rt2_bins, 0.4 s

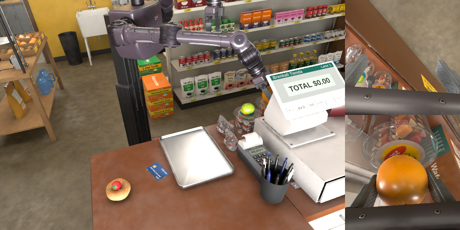R 816 -153 144, 57 5 -82, -8 100 0, 71. L 508 -61 371, 0 0 -100, 0 100 0, 110. Camera 900 -1173 698, -42 72 -55, 88 46 -8

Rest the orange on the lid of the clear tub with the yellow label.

0 128 127 121 128 128 128 41 128 128 128 128 128 128 0
